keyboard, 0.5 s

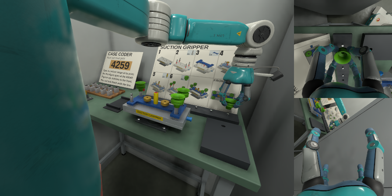R 425 -46 -132, -13 17 98, 97 -20 16, 126, tips 0 -73 123, 72 0 123, 0 72 123, -72 0 123. L 302 184 385, -1 100 0, 25 0 -97, 32, tips 0 22 123, 23 0 122, 0 -23 123, -22 0 123. Base. Head 59 23. Camera 254, 0 40 92, 100 0 0

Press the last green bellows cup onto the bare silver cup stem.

L> a64 r85 x16 thumb 0 -3 -2 index -5 0 -3 middle 0 5 -4 ring 4 0 -3
